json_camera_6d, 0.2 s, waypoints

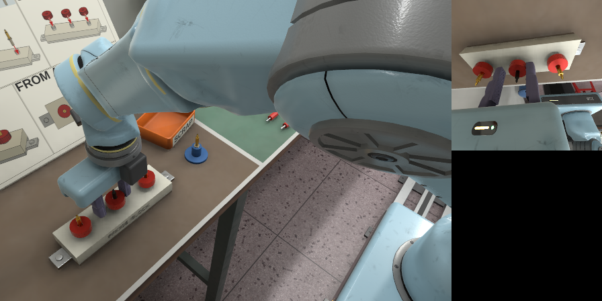R -156 60 528, -11 69 72, 56 -55 62, 37. Camera 490, 11 -68 -72
{"arm": {"position": [-0.156, 0.060, 0.528], "rotation": [-0.821, -0.472, 0.322, 0.560, -0.555, 0.615], "gripper": 0.037}}

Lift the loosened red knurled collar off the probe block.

{"arm": {"position": [-0.156, 0.060, 0.527], "rotation": [-0.801, -0.491, 0.343, 0.589, -0.538, 0.604], "gripper": 0.009}}
